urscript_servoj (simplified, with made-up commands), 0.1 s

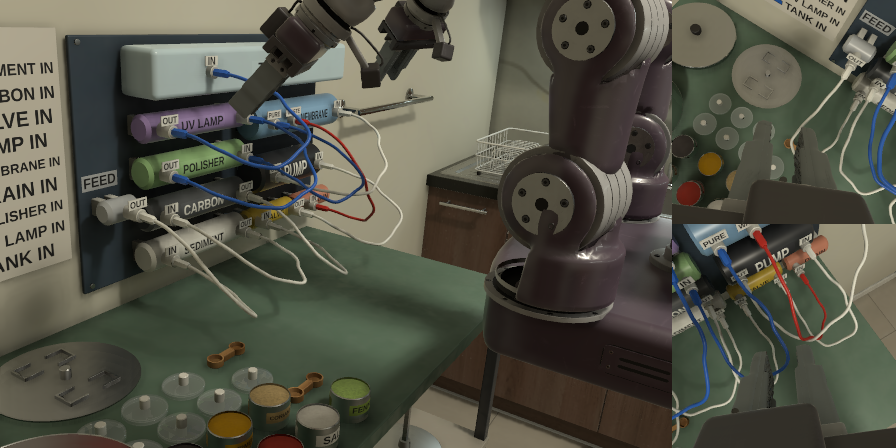R joints -14 0 -5 121 139 -38 -118, 463 -182 1294, 59 -27 -76, -37 -93 5, 21. L joints -8 -3 -5 128 136 -29 -115, 452 207 1276, 61 25 -75, 39 -92 1, 21. Torso joints 810. Base. Camera -68 844 1398, 48 -81 -32, -85 -53 6
right: servoj([-0.2469, 0.0081, -0.0950, 2.1126, 2.4195, -0.6677, -2.0573])
right: rq_move(198)
left: servoj([-0.1446, -0.0444, -0.0802, 2.2363, 2.3799, -0.5052, -2.0157])
left: rq_move(199)
set_torso([0.810])
set_base([0.000, 0.000, 0.0000])

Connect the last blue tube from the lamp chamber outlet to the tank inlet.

right: servoj([-0.1754, -0.0882, -0.0879, 2.2105, 2.4433, -0.6532, -2.0451])
left: servoj([-0.1496, -0.0873, -0.0785, 2.2778, 2.3813, -0.5104, -2.0134])
set_base([0.000, 0.000, 0.0001])
